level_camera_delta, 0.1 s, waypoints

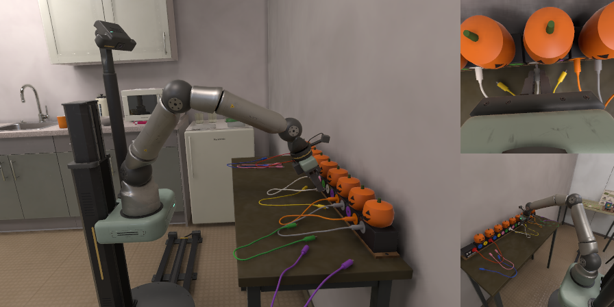R 282 367 879, 45 89 0, 1 0 -100, 10. Base. Camera 418, -1 26 97, 100 5 0

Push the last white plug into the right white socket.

R518500502500500500490 B500500500
